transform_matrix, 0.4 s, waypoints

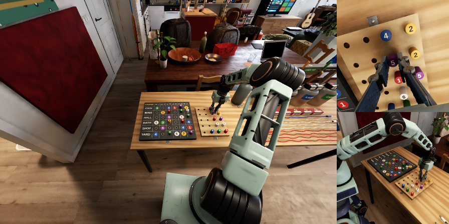R 609 -139 862, -1 0 -100, 15 -99 0, 21. Base. Camera -3 144 1535, 64 8 -77, 12 -99 0
matrix: 0.989 0.148 -0.007 0.609 0.148 -0.989 -0.005 -0.139 -0.008 0.004 -1.000 0.862; gripper: 0.021
base: 0.000 0.000 0.000

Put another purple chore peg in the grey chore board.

matrix: 0.989 0.149 -0.007 0.591 0.148 -0.989 -0.005 -0.095 -0.008 0.004 -1.000 0.907; gripper: 0.012
